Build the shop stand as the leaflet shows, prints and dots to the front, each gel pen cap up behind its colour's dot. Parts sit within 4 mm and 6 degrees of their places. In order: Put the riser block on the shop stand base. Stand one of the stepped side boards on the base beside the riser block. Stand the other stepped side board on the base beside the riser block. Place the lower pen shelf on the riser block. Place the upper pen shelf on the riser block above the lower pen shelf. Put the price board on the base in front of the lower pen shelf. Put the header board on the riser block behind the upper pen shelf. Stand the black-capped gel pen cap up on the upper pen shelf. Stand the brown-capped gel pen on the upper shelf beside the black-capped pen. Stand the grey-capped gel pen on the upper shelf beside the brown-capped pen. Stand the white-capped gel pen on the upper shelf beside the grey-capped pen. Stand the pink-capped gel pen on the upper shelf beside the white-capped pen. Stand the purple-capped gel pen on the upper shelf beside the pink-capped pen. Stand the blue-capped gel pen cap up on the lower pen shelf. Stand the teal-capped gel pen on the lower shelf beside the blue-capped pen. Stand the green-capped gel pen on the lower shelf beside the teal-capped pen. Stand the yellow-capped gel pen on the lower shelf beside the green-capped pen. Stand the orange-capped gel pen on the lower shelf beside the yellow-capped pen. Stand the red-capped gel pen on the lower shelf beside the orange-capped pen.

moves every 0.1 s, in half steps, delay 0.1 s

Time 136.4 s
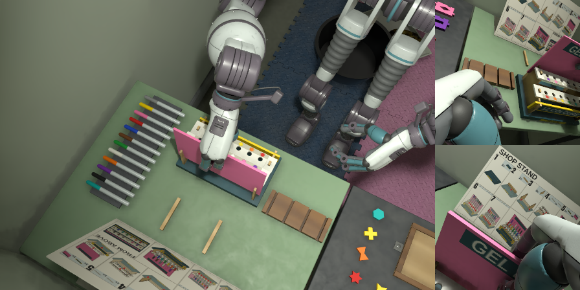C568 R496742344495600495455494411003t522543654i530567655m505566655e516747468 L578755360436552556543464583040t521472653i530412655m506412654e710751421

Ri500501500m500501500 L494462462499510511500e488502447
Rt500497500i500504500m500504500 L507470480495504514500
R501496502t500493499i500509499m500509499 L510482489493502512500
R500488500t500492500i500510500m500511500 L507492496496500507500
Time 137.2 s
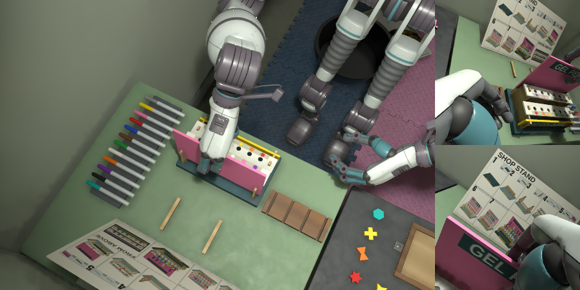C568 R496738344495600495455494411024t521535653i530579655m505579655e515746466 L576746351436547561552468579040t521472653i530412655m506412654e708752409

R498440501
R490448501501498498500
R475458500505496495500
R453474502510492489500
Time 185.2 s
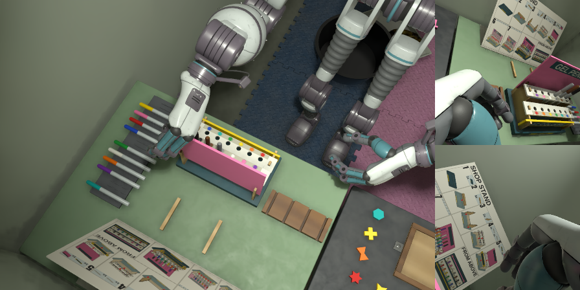C568 R463716343440576476486460409023t522536653i530579655m506579655e530753463 L576746351436547561552468579040t521472653i530412655m506412654e708752409

R446592500488504462500
R449600509486504464500
R455608518487504466500
R461610523489504468500e520510528
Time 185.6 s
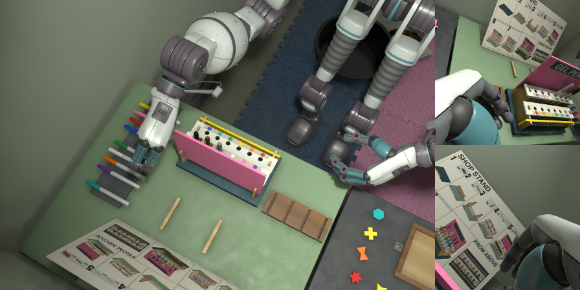C568 R453734342461587470473458413023t522536653i530579655m506579655e531754464 L576746351436547561552468579040t521472653i530412655m506412654e708752409

R465606524489504468500
R470602520489506468500
R481586513490506472500
R493570506493504475500
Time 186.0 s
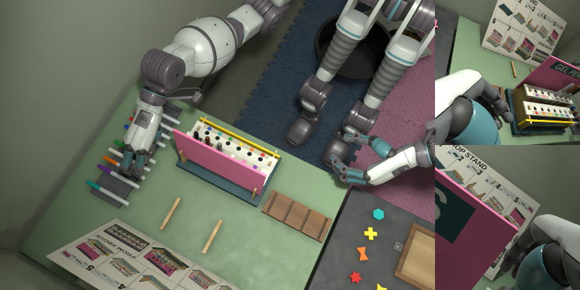C568 R446756346481591464460459418023t522536653i530579655m506579655e534755469 L576746351436547561552468579040t521472653i530412655m506412654e708752409

R500556500495504474500
R505548497496506476500e500500500
R507538494494504479500e492498510
R506530498496504485500e490498515
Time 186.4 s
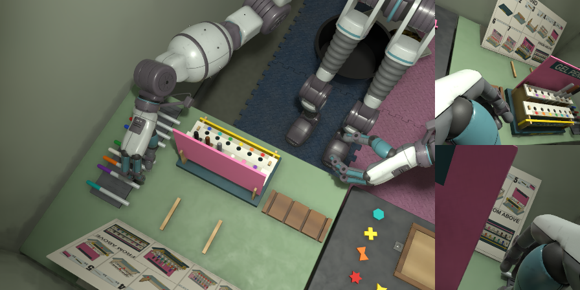C568 R446767346495592460452463420023t522536653i530579655m506579655e535755469 L576746351436547561552468579040t521472653i530412655m506412654e708752409

R502516499e492498508
R502506499
R500498500500500500500
hold
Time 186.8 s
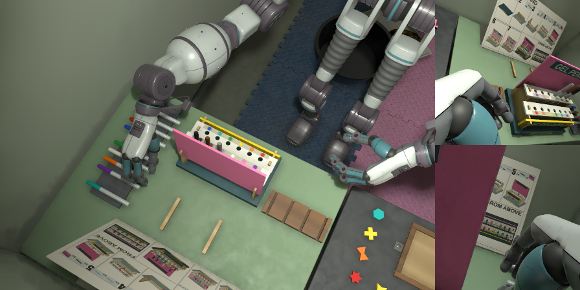C568 R447772346503591458447466422023t522536653i530579655m506579655e533755471 L576746351436547561552468579040t521472653i530412655m506412654e708752409

R500500500
R502506499
R506518498
R504526499
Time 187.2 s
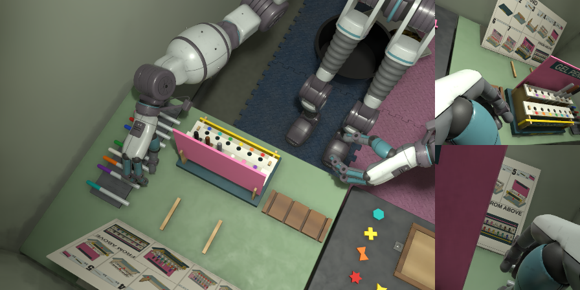C568 R448772346503591458447466422023t522536653i530579655m506579655e533755471 L576746351436547561552468579040t521472653i530412655m506412654e708752409

R500524500
R487514506
R474506513
R466502519
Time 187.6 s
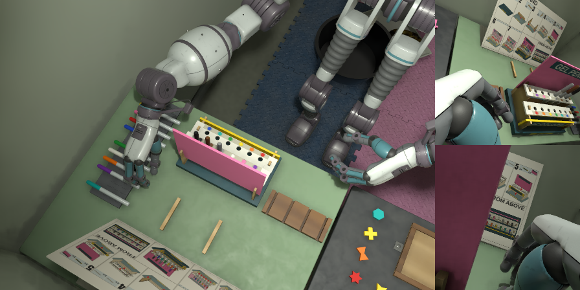C568 R448777346503591458447466422023t522536653i530579655m506579655e534755472 L576746351436547561552468579040t521472653i530412655m506412654e708752409

R464500520
R466500519
R469500516
R479500514
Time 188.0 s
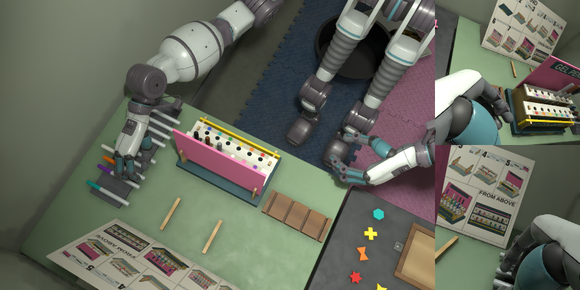C568 R440777350503591458447466422023t522536653i530579655m506579655e529753474 L576746351436547561552468579040t521472653i530412655m506412654e708752409

R487496507
R491488505502498499500
R489476507504498501500
R477472514509500502500e479490497
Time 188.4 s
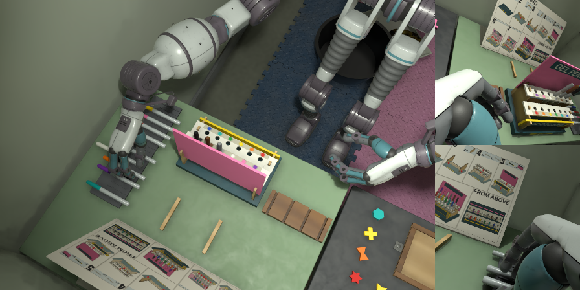C568 R437776352503591459447467422023t522536653i530579655m506579655e526752475 L576746351436547561552468579040t521472653i530412655m506412654e708752409

R466482521516500504500
R454494529524498506500
R444504538531498508500
R439508541535498507500
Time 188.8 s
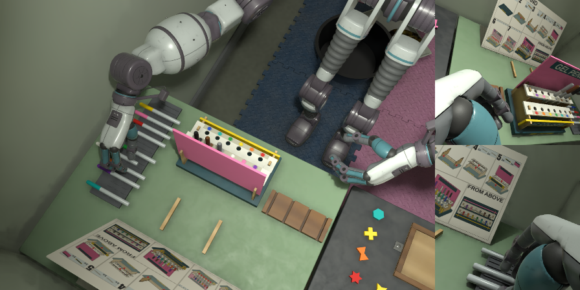C568 R431773356501595468449473419023t522536653i530579655m506579655e520749475 L576746351436547561552468579040t521472653i530412655m506412654e708752409

R437508544535498507500
R442506538533498508500
R451510534529498507500
R463514524522498505500
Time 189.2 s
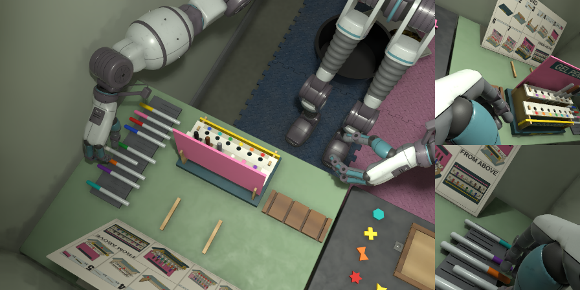C568 R418774366496600491451491414023t522536653i530579655m506579655e507742476 L576746351436547561552468579040t521472653i530412655m506412654e708752409

R477522516514498505500
R488526509507500502500
R497528503
R500520500
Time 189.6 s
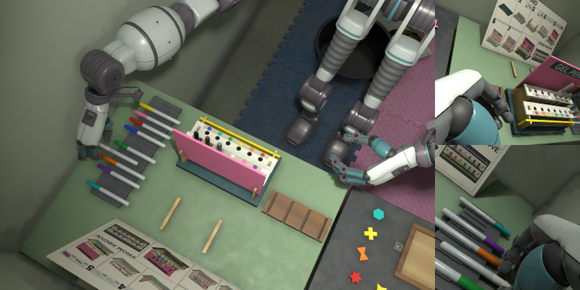C568 R413779370494600502452499412023t522536653i530579655m506579655e503739475 L576746351436547561552468579040t521472653i530412655m506412654e708752409

hold
hold
hold
hold
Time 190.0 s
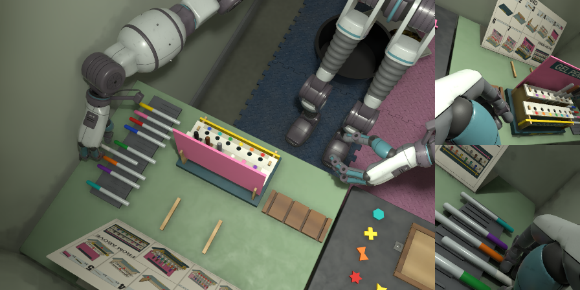C568 R413781370494600503451499413023t522536653i530579655m506579655e504739475 L576746351436547561552468579040t521472653i530412655m506412654e708752409

R500500500502500501500t500501500i499497500m500498500
R499500498t500504500i499494500m500495500
Ri500494500m500495500
Rt500504501i500494500m500495500
Rt500503501i500494500m500495500
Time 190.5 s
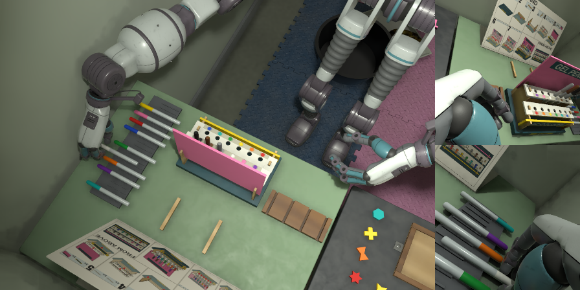C568 R413781370493600504451500413015t522539653i530574655m506575655e503739474 L576746351436547561552468579040t521472653i530412655m506412654e708752409

Rt499504500i500493500m500495500
Rt499502499i500498499m500495499
Rm500497500
Rt501512497i500491497m500498499
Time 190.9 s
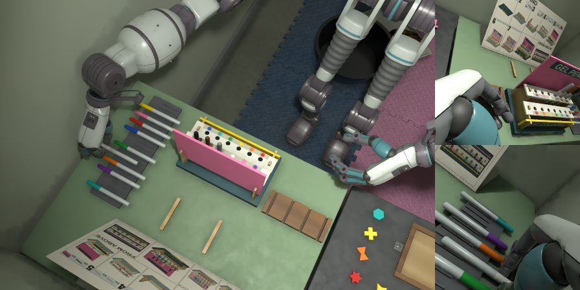C568 R413781370493600504451500413009t521540654i530570656m506570655e503739474 L576746351436547561552468579040t521472653i530412655m506412654e708752409

R500498500t502521494i500486496m500496498
R500490500t503527491i499482493m501493496
R500478500m501492496
R502464501500498500500t503525491e498498501
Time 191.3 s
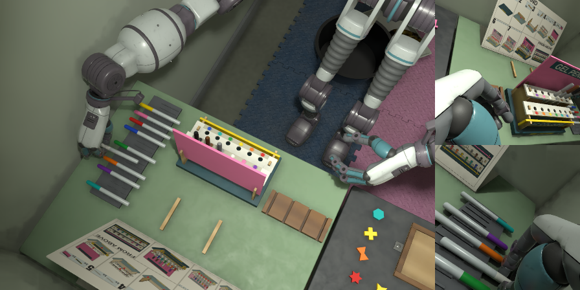C568 R413780370493600504451500413006t521543653i530569655m506570655e503739475 L576746351436547561552468579040t521472653i530412655m506412654e708752409

R506454500499496504500
R521450503499494511500
R536448505497492519500
R552444507497488528500
